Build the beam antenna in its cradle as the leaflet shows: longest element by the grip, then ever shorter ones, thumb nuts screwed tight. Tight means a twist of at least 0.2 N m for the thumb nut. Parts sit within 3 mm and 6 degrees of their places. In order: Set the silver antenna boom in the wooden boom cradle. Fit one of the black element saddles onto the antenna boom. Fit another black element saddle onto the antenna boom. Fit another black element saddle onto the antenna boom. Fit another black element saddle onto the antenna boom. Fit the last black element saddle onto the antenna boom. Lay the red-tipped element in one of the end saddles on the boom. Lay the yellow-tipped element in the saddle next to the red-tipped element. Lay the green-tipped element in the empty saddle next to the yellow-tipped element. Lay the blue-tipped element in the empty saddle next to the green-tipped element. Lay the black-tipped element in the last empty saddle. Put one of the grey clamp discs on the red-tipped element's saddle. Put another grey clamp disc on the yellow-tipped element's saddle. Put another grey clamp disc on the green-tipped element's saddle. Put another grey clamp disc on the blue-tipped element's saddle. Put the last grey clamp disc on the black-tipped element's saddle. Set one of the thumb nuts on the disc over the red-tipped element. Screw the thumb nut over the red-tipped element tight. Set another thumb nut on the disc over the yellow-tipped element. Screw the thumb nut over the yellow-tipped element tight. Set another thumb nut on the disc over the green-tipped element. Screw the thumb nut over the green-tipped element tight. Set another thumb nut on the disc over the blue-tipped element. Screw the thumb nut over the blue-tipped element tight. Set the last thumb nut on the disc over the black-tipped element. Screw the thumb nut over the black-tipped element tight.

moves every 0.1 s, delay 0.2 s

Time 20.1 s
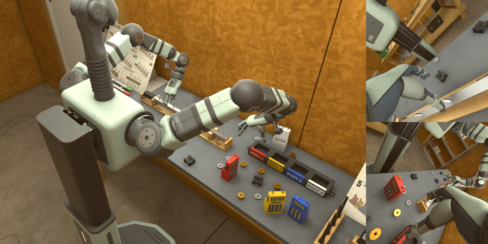C540 R563715482500600501409499541081t513490603i518589604m503590605r489590602e541629432 L476730562499600501536499593060t512498606i520427605m505424605r492466555e440636554

L449508507500464500500t500494499m500504500
L450508508500464500500t500501500i500501500
L449509508500464500500t501493500i500506500m500507499r500500498
L449509507500464500500t500498500i500501500m500501500r500500501
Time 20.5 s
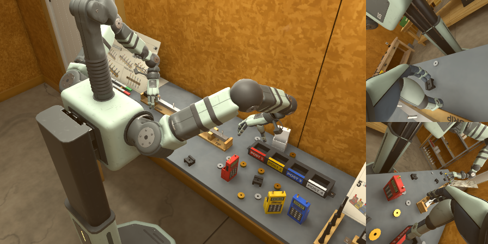C540 R563715482500600501409499541081t513490603i518589604m503590605r489590602e541629432 L451735566499600501474499597050t512493605i520431606m505431605r492466555e416630563

L450508507500465499500m500499500r500500501
L451508507500466499500t500500499i500497500r500500501
L455508506500468500500
L465506505500475501500i500499500
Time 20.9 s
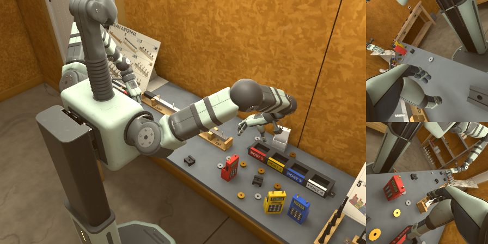C540 R563714482500600500409499541081t513490603i518589604m503590605r489590602e541629432 L432738569500600500432500573046t513490605i520433606m505432605r492466556e390629564

L477504503500483500500
L489502501500491500500
L497500500
hold
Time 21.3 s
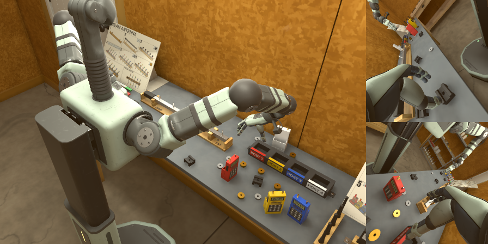C540 R563714482500600500409500541081t513490603i518589604m503590605r489590602e541630432 L418741572501600500411501545047t513490604i520431606m505431605r492466556e378631562

hold
hold
hold
hold
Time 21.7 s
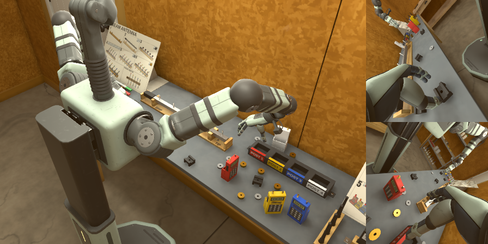C540 R563714482500600500409500541081t513490603i518589604m503590605r489590602e541629432 L418741572500600500411500545047t513490604i520431606m505431605r492466556e378630562

L501499499
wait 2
L499500499
hold
L499505499
